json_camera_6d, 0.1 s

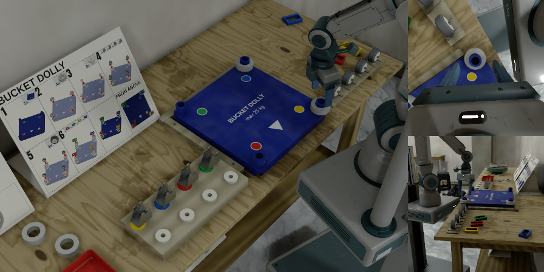R 346 -124 1649, 12 66 74, 32 68 -66, 72. Base. Camera 1200, 1 -69 -72
{"arm": {"position": [0.346, -0.124, 1.649], "rotation": [0.940, -0.316, 0.128, 0.319, 0.680, -0.660], "gripper": 0.072}, "base": [0.000, 0.000, 0.000]}

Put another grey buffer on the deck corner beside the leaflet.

{"arm": {"position": [0.345, -0.124, 1.649], "rotation": [0.940, -0.317, 0.128, 0.319, 0.680, -0.660], "gripper": 0.072}, "base": [0.000, 0.000, 0.041]}
